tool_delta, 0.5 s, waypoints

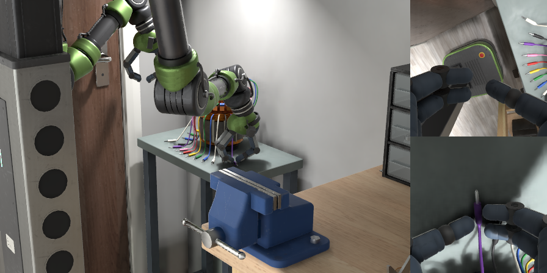R 72 669 1772, -24 97 -6, -92 -25 -31, 8, tips 0 -13 129, 12 13 131, -12 13 131. L -179 463 1876, -19 98 -4, 97 19 13, 13, tips 0 16 130, 12 -14 131, -12 -14 131. Base. Camera 672, 0 32 95, 100 1 0

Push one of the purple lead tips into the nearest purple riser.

R500501500500500500492t500505501i500495500m500495500 L500500500500500500501t500500500i500500500m500500500 B500500500
